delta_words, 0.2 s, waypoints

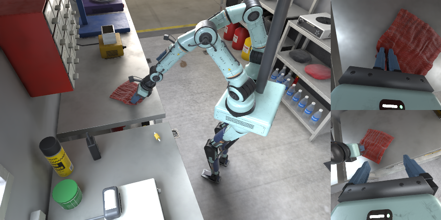R -32 698 1034, -73 68 -6, -8 0 100, 94. L -173 824 878, -57 82 4, 7 0 100, 12. Camera 844, 0 72 70, 100 0 0

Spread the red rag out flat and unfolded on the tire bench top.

R left 1 down 1 tipaway 0 L down 1 away 4 tipaway 0 close 1
